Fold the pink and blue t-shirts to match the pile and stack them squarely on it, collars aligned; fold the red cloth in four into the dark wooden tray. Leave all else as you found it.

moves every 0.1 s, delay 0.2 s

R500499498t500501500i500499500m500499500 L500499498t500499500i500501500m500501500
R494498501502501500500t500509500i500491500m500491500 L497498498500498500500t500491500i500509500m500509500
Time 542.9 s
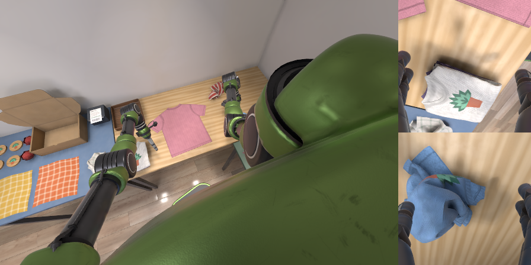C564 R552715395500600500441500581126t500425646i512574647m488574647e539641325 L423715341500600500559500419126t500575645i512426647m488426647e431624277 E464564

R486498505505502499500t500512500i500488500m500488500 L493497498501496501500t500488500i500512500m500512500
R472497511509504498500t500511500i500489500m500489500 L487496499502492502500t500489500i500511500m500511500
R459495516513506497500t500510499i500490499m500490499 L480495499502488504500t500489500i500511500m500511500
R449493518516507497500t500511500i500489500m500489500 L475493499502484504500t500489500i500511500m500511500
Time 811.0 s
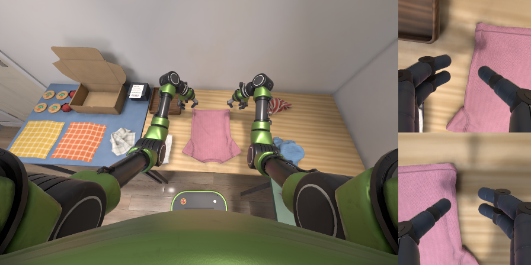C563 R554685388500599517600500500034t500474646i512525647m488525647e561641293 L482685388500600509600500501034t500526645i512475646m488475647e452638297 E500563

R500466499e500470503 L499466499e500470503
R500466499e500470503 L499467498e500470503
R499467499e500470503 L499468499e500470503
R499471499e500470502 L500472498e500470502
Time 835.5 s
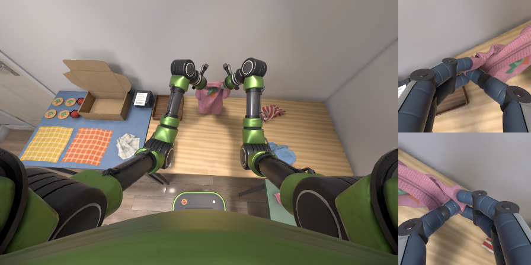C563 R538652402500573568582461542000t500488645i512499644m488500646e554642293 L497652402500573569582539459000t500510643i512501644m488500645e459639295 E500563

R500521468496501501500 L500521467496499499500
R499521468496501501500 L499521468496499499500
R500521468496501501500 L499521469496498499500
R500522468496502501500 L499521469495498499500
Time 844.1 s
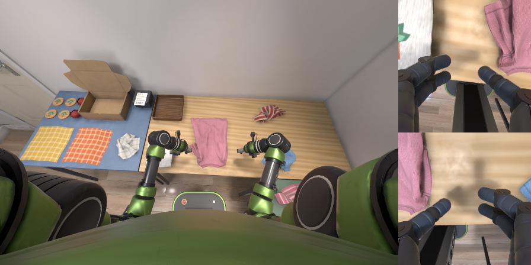C563 R566703322499599517600501501034t500474645i512525646m488525647e549654234 L474702321500600509600500500034t500526645i512475646m488475646e442654232 E500563

hold
R499500500 L500501501
R496504502499500500500 L503504504499498500500
R492509504498500500500 L506509509499495500500
R487515507496500500500 L509515514498491499500
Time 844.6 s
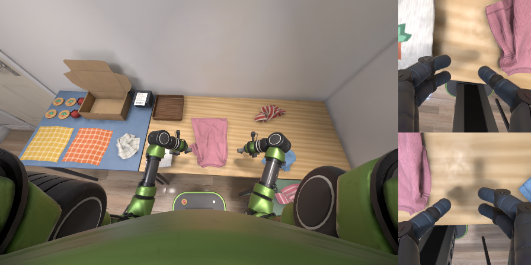C563 R566703322499599517600501501034t500474645i512525646m488525647e549654234 L473703322500600509600500500034t500526645i512475646m488475646e442654232 E500563

R483519510495500500500 L512520519498488499500
R481522512495500500500 L513523522497487499500
R480524512494500500500 L514524523497486499500
R480524512495500500500 L514524524497486499500
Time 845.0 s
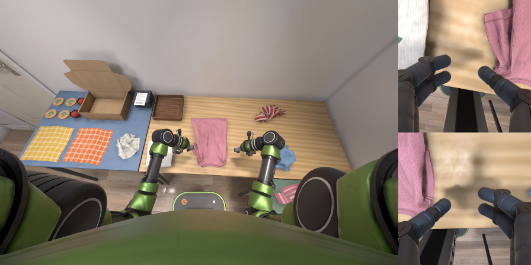C563 R562708324499599513600500500034t500474645i512525646m488525647e551654236 L476708327500600506600500510034t500526645i512475646m488475646e442654236 E500563

R480524512494500500500 L514524524498486500500
R480523512495500500500 L514524523498486500500
R481522511495500500500 L513523522498487500500
R484519509496500500500 L511519519498489499500
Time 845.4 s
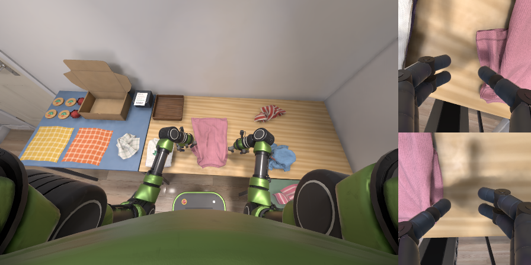C563 R556716328500600506600500500034t500474645i512525646m488525647e553655240 L481716334499600502597500525034t500526645i512475646m488475646e443655244 E500563

R488514507496500500500 L509514514499492499500
R492508504 L505508508
hold
hold
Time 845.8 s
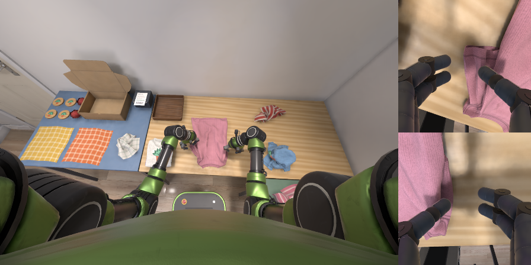C563 R551722331500600501600500500034t500474645i512525646m488525647e554655246 L484722340500600500593500537034t500526645i512475646m488475646e445655251 E500563

hold
R500504499 L500504498
R501509500 L500509498500499500500
R501513500 L500513498
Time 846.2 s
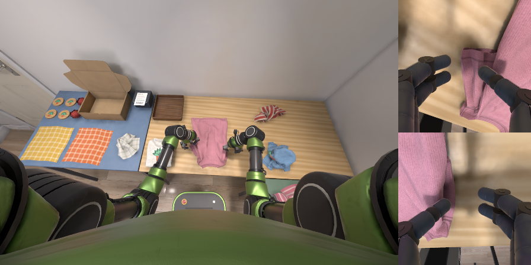C563 R550722332500600500600500500034t500474645i512525646m488525647e555655247 L485722341500600500593500537034t500526645i512475646m488475646e446655252 E500563

R501514501 L500514498
R500514501 L500514498
R500514500 L500514498
hold
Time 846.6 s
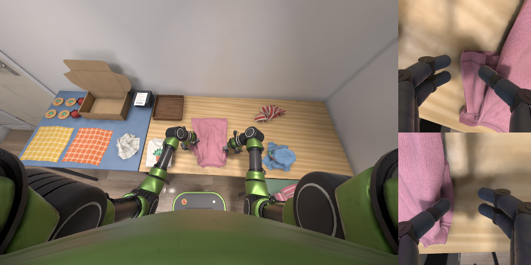C563 R550726332500600500600500500034t500474645i512525646m488525647e555655248 L485727340500600500592500538034t500526645i512475646m488475646e446655252 E500563

R500505499 L500505499
hold
hold
hold
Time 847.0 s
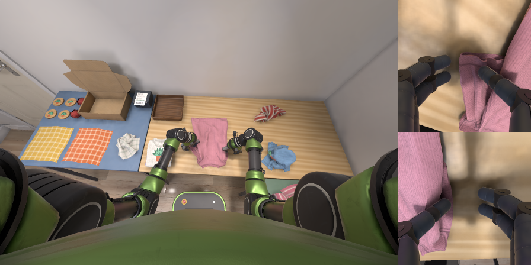C563 R550730332500600500600500500034t500474645i512525646m488525647e555655249 L485730340500600500592500538034t500526645i512475646m488475646e446655252 E500563

hold
L499500499
R500500499 L499501499
R500501499 L499502499
L500502499
L500503499
L500503499
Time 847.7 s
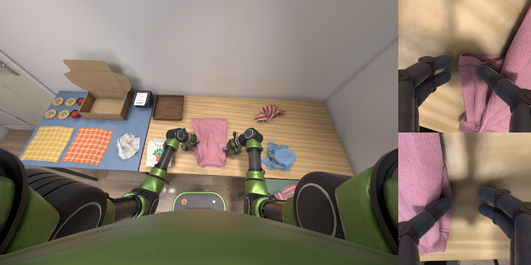C563 R550730332500600500600500500034t500474645i512525646m488525647e555655249 L485730340500600500592500538034t500526645i512475646m488475646e446655252 E500563

R499501499 L500503499
L500503499
hold
R500500500
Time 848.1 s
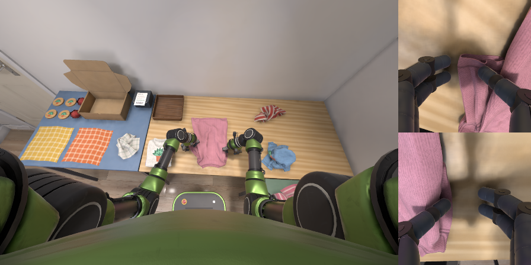C563 R550730332500600500600500500034t500474645i512525646m488525647e555655249 L485731341500600500592500538033t500525645i512475646m488475646e446655253 E500563

R500500500 Lt500502501
R500501500
hold
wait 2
Lt500503501
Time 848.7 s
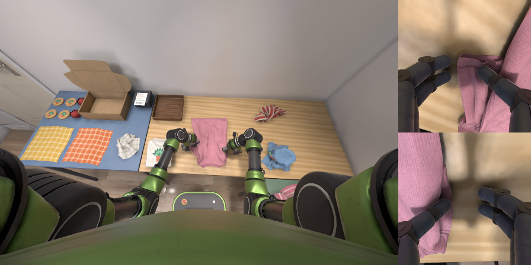C563 R550731332500600500600500500034t500474645i512525646m488525647e555655249 L485731341501600500592499538033t500525645i512475646m488475646e446655253 E500563

R500500499
R500501499
hold
hold
R500501500 Lt500504501
Lt500504502
hold
R500501499
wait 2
Lt500504501
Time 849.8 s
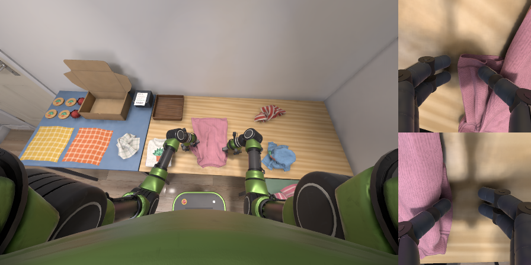C563 R550731332500600500600500500034t500474645i512525646m488525647e555655250 L485731341501600500592499538033t500526646i512475646m488475646e446655253 E500563

Rt500500501
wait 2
R501502499 L499502499t500495500i500504500m500504500
R504502498
R507501497 Lt500494499i500504500m500504500
R509501497 Lt500494499i500504500m500504500
R509501496 Lt500495500i500504500m500504500
R509501496 Li500504500m500504500
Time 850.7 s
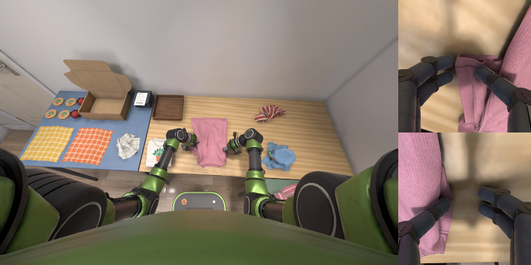C563 R551731332499600500600501500034t500473646i512525646m488525647e555655250 L485731341501600500592499538026t500522646i512478646m488479646e446655253 E500563

R509502495t500500499 Lt500497500i500504500m500504500
R509502496 Lt500496500i500504500m500504500
R509501496t500501499 Lt500496500i500504500m500504500
R509501496 L500502498i500504500m500504500
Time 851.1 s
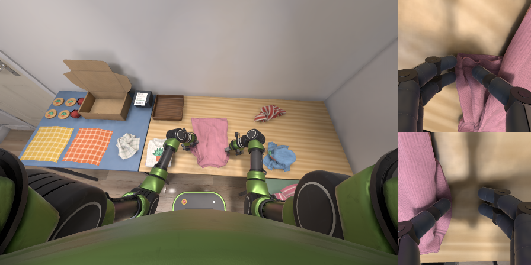C563 R554731331499600500600501500034t500473646i512525646m488525647e555655249 L485731341500600500592499538017t500517645i512482646m488483646e446655253 E500563

R509501496t500501500 Lt500496500i500504500m500504500
R510501496 Li500504500m500504500
R510501496 L499502498t500497500i500504500m500504500
R510502496 Lt500497501i500504500m500505500
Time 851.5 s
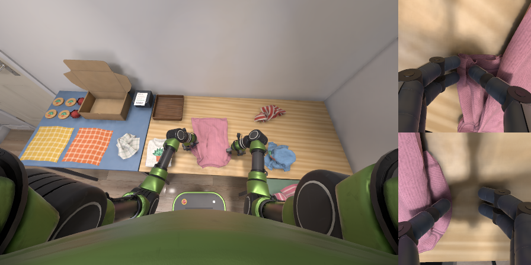C563 R557731330499600500600501500034t500473645i512525646m488525647e555655249 L485731341500600500592500538009t500513645i512487646m488487646e446655253 E500563

R508501497t500501501 Lt500497501i500504500m500505500
R505501497 Lt500497501i500505500m500505500
R503502498 L499503498t500496500i500505500m500505500
Rt500502500 L499503498t500501500i500506500m500506500
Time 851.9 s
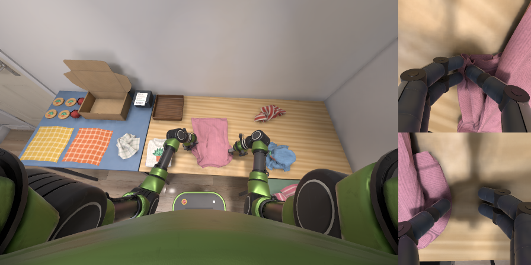C563 R560731330499600500600501500035t500473645i512525646m488525647e555655249 L485731341500600500592500538001t500510645i512491647m488492647e446655253 E500563

L499503498i500507499m500506499
Li500508499m500506499
R500502499 Lt500488495i500510495m500510495
Lt500477488i500517490m500517490
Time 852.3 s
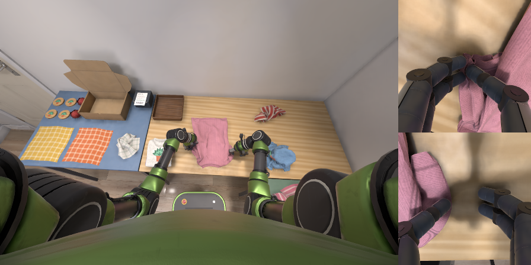C563 R560731330499600500600501500034t500474646i512525646m488525647e555655249 L485731341500600500592500538000t500511646i512494648m488495648e446655253 E500563

Lt500469481i500523485m500524485
Lm500523486
hold
Lt500471483
R502502498
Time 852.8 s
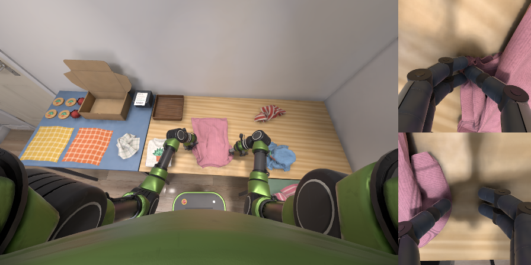C563 R560731330499600500600501500034t500474645i512525646m488525647e555655249 L485731341500600500592500538000t500509644i512496646m488497646e446655253 E500563

R505501496
R507501495
R509501494
R509501494
R509501494
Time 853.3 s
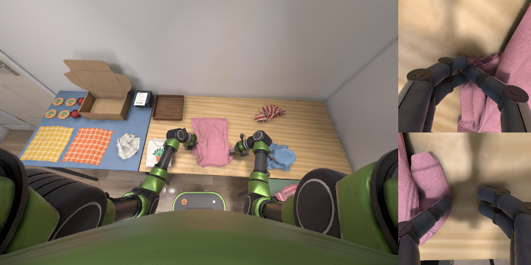C563 R561731329499600500600501500034t500474645i512525646m488525647e555655249 L485731341500600500592500538000t500508644i512496646m488497646e446655253 E500563

R509502495
R509501495
R509501495
R510501494
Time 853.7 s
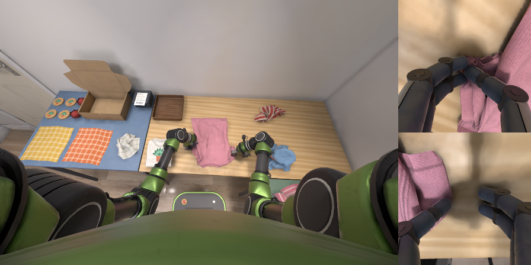C563 R564731328499600500600501500033t500474645i512525646m488525647e555655248 L485731341500600500592500538000t500508644i512496646m488497646e446655253 E500563

R508501495
hold
hold
Rt500500501
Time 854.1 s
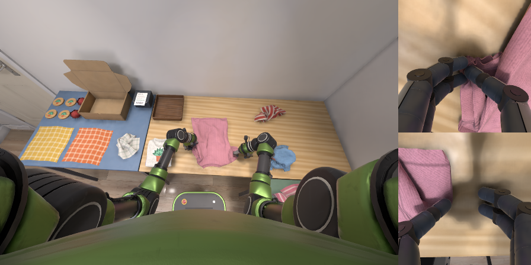C563 R567731326499600500600501500033t500474645i512525646m488525647e555655248 L485731341500600500592500538000t500508644i512496646m488497646e446655253 E500563

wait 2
R500496500
R499491501t500500499
R498487505
R496486510
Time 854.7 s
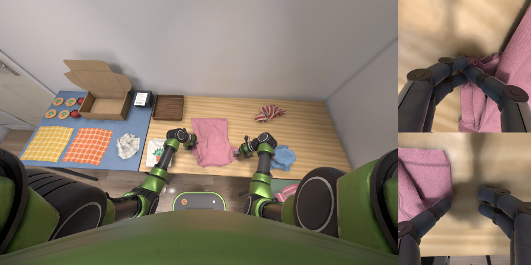C563 R567731326500600500600500500034t500474646i512525646m488525647e555655248 L485731341500600500592500538000t500508644i512496646m488497646e446655253 E500563

R492488517
R489493522
R489499523
R490504520
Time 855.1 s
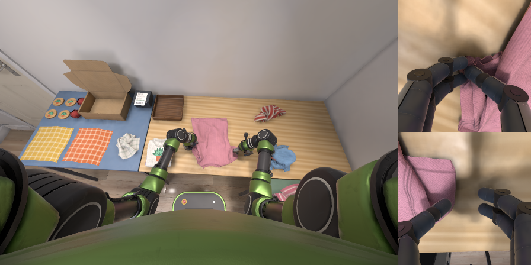C563 R566727330500600500600500500033t500474645i512525646m488525647e555655249 L485731341500600500592500538000t500508644i512496646m488497646e446655253 E500563

R493509515
R495511509
R497509504
hold
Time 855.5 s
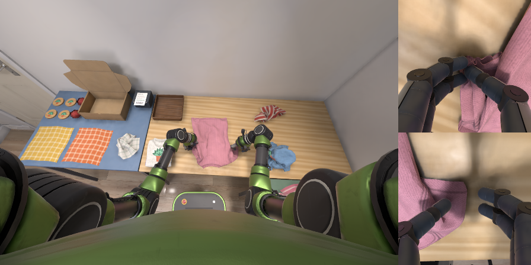C563 R563728336500600500600500500033t500474645i512525646m488525647e557654254 L485731341500600500592500538000t500508644i512496646m488497646e446655253 E500563

R500502500
hold
hold
hold
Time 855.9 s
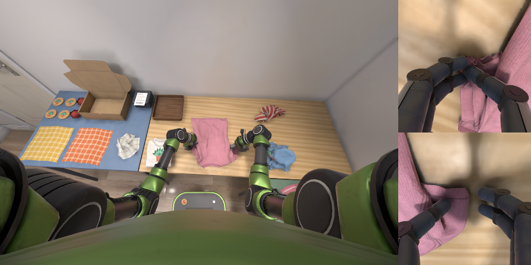C563 R562730337500600500600500500033t500474645i512525646m488525647e557654256 L485731341500600500592500538000t500508644i512496646m488497646e446655253 E500563

hold
hold
hold
R499501499
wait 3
R500501500
hold
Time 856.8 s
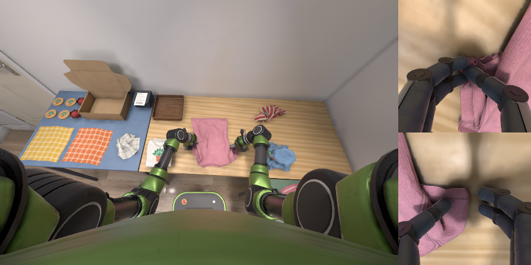C563 R562731337500600500600500500033t500474645i512525646m488525647e557654256 L485731341500600500592500538000t500508644i512496646m488497646e446655253 E500563

R500501500
R500501499
Rt500499501
hold
R500501499
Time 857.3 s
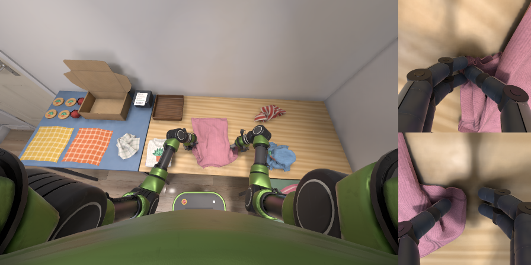C563 R562731337500600500600500500033t500474645i512525646m488525647e557654256 L485731341500600500592500538000t500508644i512496646m488497646e446655253 E500563

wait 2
Rt500504500i500496500m500496500
Rt500505500i500495500m500495500
Rt500505500m500495500
Rt500505500i500495500m500495500
Rt500505500i500495500m500495500
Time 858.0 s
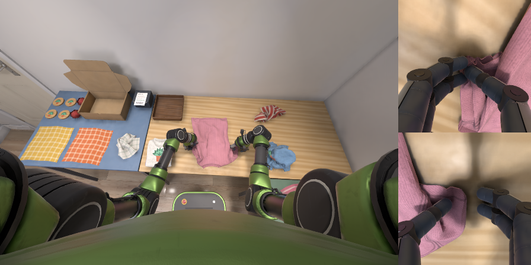C563 R562731337500600500600500500029t500476646i512522646m488522647e557654256 L485731341500600500592500538000t500508644i512496646m488497646e446655253 E500563

Rt500505500m500495500
Rt500505500i500495500m500495500
Rt500505500i500495500m500495500
Rt500505500i500495500m500495500
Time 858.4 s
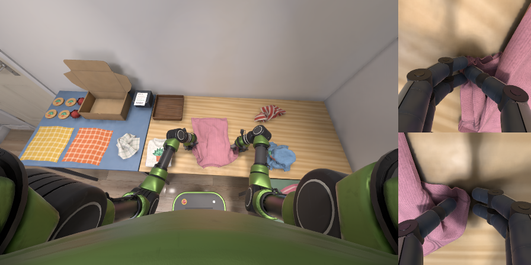C563 R562731337500600500600500500018t500482645i512517646m488517647e557654256 L485731341500600500592500538000t500508644i512496646m488497646e446655253 E500563

Rt500505500i500495500m500495500
Rt500504500i500495500m500495500
Rt500504500i500495500m500495500
Rt500504500i500495500m500495500
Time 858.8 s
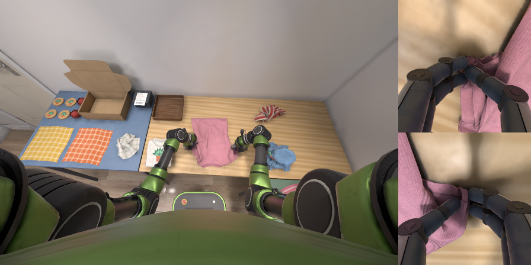C563 R562731337500600500600500500007t500487645i512512647m488511647e557654256 L485731341500600500592500538000t500508644i512496646m488497646e446655253 E500563

Rt500504500i500495500m500494500
R500502499t500504501i500495500m500494500
Rt500499500i500494499m500493499
R500502499t500501499i500496499m500496498
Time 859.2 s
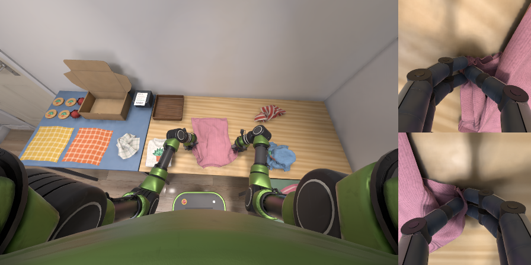C563 R562731337500600500600500500000t500491645i512507647m488507647e557654256 L485731341500600500592500538000t500508644i512496646m488497646e446655253 E500563

R500502499500500499500t500513494i500489495m500488494
Rt500524487i500482490m500480489
R499501499t500531481i500476486m500474485
hold
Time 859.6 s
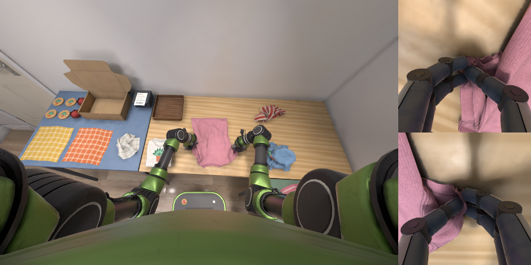C563 R562731337500600500600500500000t500491645i512505647m488504647e557654256 L485731341500600500592500538000t500508644i512496646m488497646e446655253 E500563

Rm500476486
hold
R500501499
hold
hold
hold
R500502499
hold
hold
R500501499
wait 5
R500502499
hold
hold
hold
R501499499500501500500 L498500498
R502496498500503500500 L496497497500499500500
R503492497500505500500 L493493495500498500500
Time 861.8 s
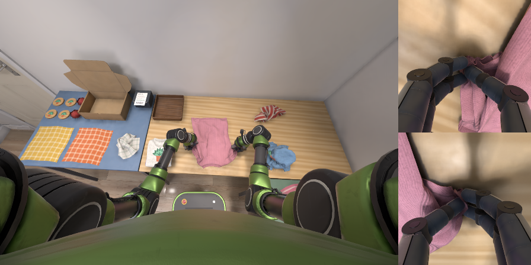C563 R562731337500600500600500500000t500492645i512504647m488503647e557654256 L485731341500600500592500538000t500508644i512495646m488497646e446655253 E500563

R504489496500507500500 L491489494500496500500
R504487495500508500500 L489488493500496500500
R505488495500508500500 L488488492500496501500
R506490495500509500500 L488491492500496501500
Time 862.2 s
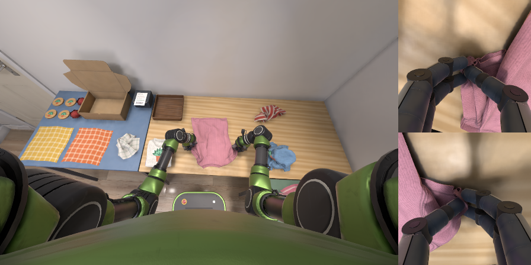C563 R563729336500600500600500496000t500492645i512504647m488503647e557654254 L483729339500600500592500540000t500508644i512496646m488497646e445655250 E500563

R506492495500509500500 L488493491500496500500
R506495494500510500500 L488495492500496500500
R505496494500510500500 L488496491500496500500
R506496493500510500500 L487496490500496500500
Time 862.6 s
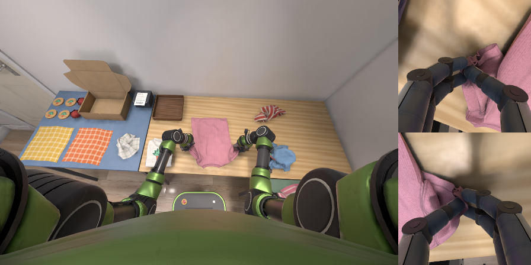C563 R565726335500600500599500486000t500492645i512504647m488503647e556655252 L480726337500600500590500544000t500508644i512496646m488497646e444655247 E500563

R506496493500510500500 L487496489500496500500
R506497492500510500500 L486497488500497500500
R506498492500511500500 L486498488500497500500
R507498492500511500500 L486498488500497501500
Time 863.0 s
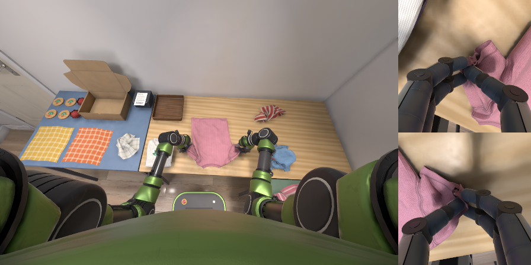C563 R567725333500600500597500475000t500492645i512504647m488502647e555655249 L476725334500600500588500548000t500508644i512496646m488497646e443655242 E500563

R507498492500511500500 L487499488500496501500
R506499492500509500500 L488499489
R505499493500507499500 L490499491500497500500
L494499494
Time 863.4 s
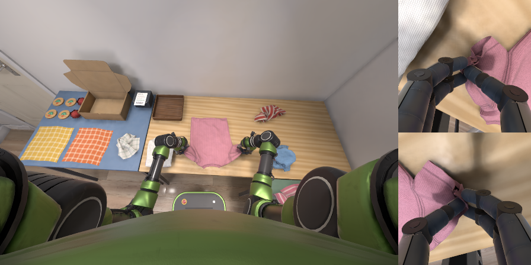C563 R569724331500600500593500464000t500493645i512504647m488502647e554655246 L471724331500600500586500551000t500508644i512496646m488497646e443655238 E500563

hold
L499500498
hold
hold
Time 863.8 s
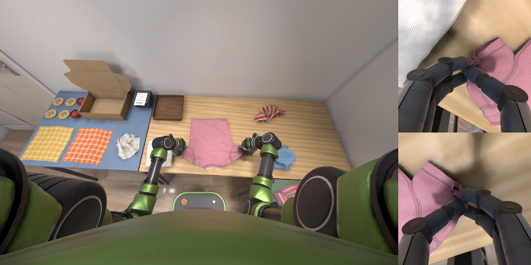C563 R571724330500600500591500458000t500493645i512504647m488502647e553655244 L469724329500600500585500553000t500508644i512496646m488497646e442654235 E500563

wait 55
R501503498501500501500 L499502499
R501506498 L498505498
R502508498 L497508498
R502508498 L497509498
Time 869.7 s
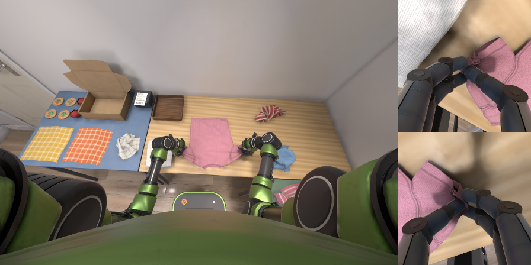C563 R571724329500600500591500458000t500493645i512504647m488502647e553655244 L469724329500600500585501553000t500508644i512496646m488497646e442654235 E500563

R502508498 L497509498
R502508498 L497508499
R502506498 L498506499501500499500
R501503499
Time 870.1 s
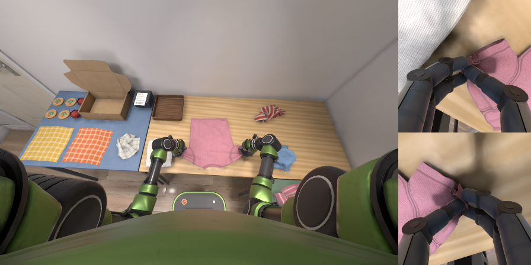C563 R571727329500600500591501458000t500493645i512504647m488502647e553655244 L468727328500600500585501553000t500508644i512496646m488497646e443654235 E500563

hold
L500500499500500500500
hold
L500499499
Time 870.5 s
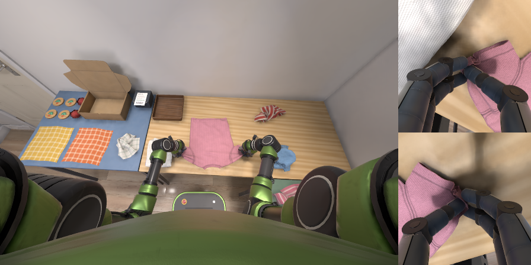C563 R572729329500600500591501458000t500493645i512504647m488502647e554655244 L468729328500600500585499553000t500508644i512496646m488497646e443654235 E500563

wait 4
Rt500527483i500478487m500478487 Lt500473484i500521488m500521488
Rt500514491i500490493m500491493 Lt500486491i500509493m500509493
Rt500494499i500509499m500511499 Lt500506499i500491499m500489499
Rt500482501i500519500m500522500 Lt500517501i500481500m500481500
Rt500479502i500521501m500523501 Lt500520502i500479501m500477501
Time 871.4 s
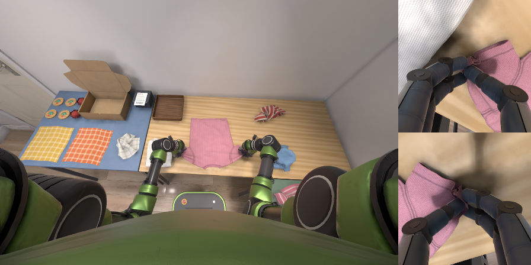C563 R572729329500600500591501458000t500493644i512505647m488503646e554655244 L468729328500600500585500553000t500508644i512495646m488497646e443654235 E500563

Rt500484502i500516501 Li500484501m500483501
Rt500494500i500507500m500507500 Lt500506501m500492501
Rt500499500i500501500m500501500 Li500497500m500499500
Li500500501
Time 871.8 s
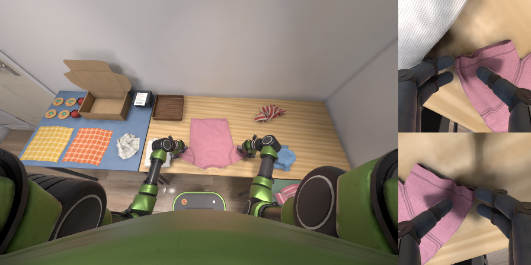C563 R572729329500600500591501458032t500474645i512524647m488524646e553655244 L468729328500600500585500553032t500525645i512477646m488476646e443654235 E500563

Li500501500m500501500
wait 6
R500497499 L500497499
R501490500 L500490499500501500500
R501482500500498500500 L500481500500502500500
R501472501500497500500 L500472501500504500500
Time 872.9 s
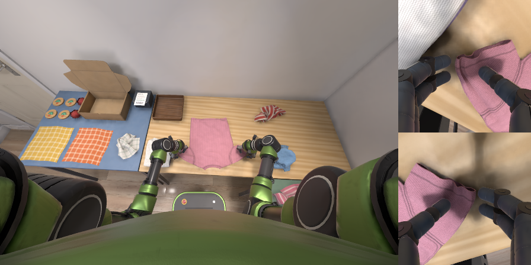C563 R572729329500600500591501458035t500473645i512525647m488525646e554655244 L468729328500600500585500553034t500527646i512475646m488475647e443654235 E500563

R500466504500495500500 L500466504500505500500
R498465509500494499500 L501465510500507500500
R495467517500493499500 L503467518500509500500
R491469526499493500500 L505470527500510500500
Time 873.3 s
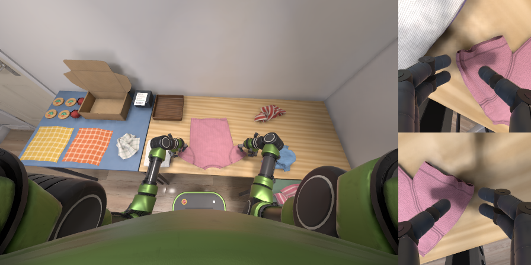C563 R572722329500600500592501461035t500473645i512525647m488525646e553655244 L468721329500600500586500551034t500527646i512475646m488475647e443654235 E500563

R488471534499493500500 L507471534500510500500
R485473540500493501500 L508474540499510500500
R484476543500493500500 L509476543499510500500
R483479544500493501500 L509479545500510500500
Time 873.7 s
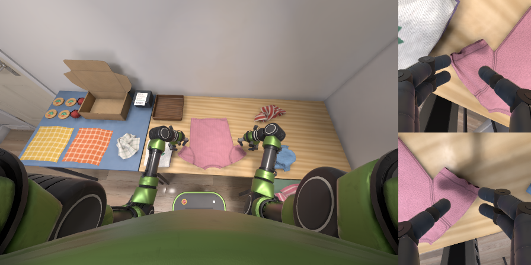C563 R570711337500600500595500468035t500473645i512525647m488525646e556655250 L469711336500600500591500542034t500527646i512475646m488475647e444655243 E500563

R483482545500492500500 L510481544500510500500
R483485543500492500500 L510484543500510500500
R483487541501492500500 L510487541500510500500
R483488540501493500500 L510489540500510500500
